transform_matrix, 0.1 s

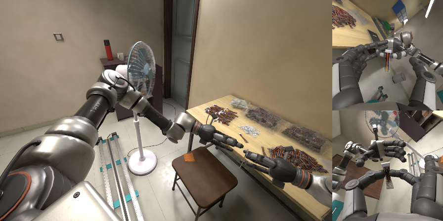R 581 -2 950, 4 100 -5, 62 -7 -78, 7, tips 0 -14 129, 23 87 141, 0 11 130, -23 87 141. L 589 47 968, 13 -98 -13, -68 -18 71, 103, tips 0 62 146, 23 -59 147, 0 -58 147, -23 -60 147. Base. Camera 122 53 1385, 67 49 -55, 59 -81 0
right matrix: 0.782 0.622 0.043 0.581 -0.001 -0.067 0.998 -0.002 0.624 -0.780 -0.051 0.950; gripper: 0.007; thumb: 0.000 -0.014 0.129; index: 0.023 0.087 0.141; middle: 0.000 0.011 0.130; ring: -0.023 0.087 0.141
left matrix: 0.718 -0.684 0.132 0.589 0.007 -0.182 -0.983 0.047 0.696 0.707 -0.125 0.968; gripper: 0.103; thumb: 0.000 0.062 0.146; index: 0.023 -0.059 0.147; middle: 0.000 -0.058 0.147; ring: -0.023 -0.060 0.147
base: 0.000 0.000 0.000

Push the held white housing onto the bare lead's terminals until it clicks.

right matrix: 0.784 0.615 0.086 0.581 0.007 -0.147 0.989 -0.003 0.620 -0.775 -0.119 0.949; gripper: 0.000; thumb: 0.000 -0.012 0.127; index: 0.023 0.087 0.140; middle: 0.000 0.007 0.129; ring: -0.023 0.087 0.140
left matrix: 0.722 -0.670 0.173 0.585 0.012 -0.238 -0.971 0.046 0.692 0.703 -0.164 0.968; gripper: 0.087; thumb: 0.000 0.056 0.146; index: 0.023 -0.047 0.147; middle: 0.000 -0.047 0.147; ring: -0.023 -0.050 0.147
